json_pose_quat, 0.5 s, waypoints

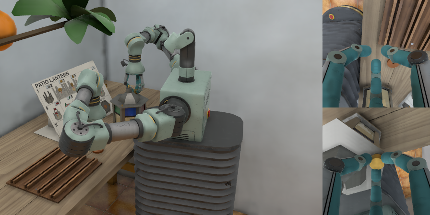R 307 -209 189, 0 0 -100, -87 -48 0, 19, tips 0 -17 145, 16 8 145, -15 9 146. L 337 235 159, 0 0 -100, 90 44 0, 19, tips 0 18 146, 15 -9 146, -14 -9 147. Base. Camera -176 1331 854, 20 -88 -43, -97 -23 1
{"right": {"position": [0.307, -0.209, 0.189], "rotation": [0.000, 0.862, -0.508, -0.001], "gripper": 0.019, "thumb": [0.000, -0.017, 0.145], "index": [0.016, 0.008, 0.145], "middle": [-0.015, 0.009, 0.146]}, "left": {"position": [0.337, 0.235, 0.159], "rotation": [0.001, 0.529, 0.849, -0.002], "gripper": 0.019, "thumb": [0.000, 0.018, 0.146], "index": [0.015, -0.009, 0.146], "middle": [-0.014, -0.009, 0.147]}, "base": [0.000, 0.000, 0.000]}

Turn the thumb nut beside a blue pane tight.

{"right": {"position": [0.307, -0.209, 0.195], "rotation": [0.001, 0.909, -0.416, -0.001], "gripper": 0.020, "thumb": [0.000, -0.019, 0.145], "index": [0.018, 0.009, 0.146], "middle": [-0.017, 0.009, 0.146]}, "left": {"middle": [-0.014, -0.008, 0.146]}}
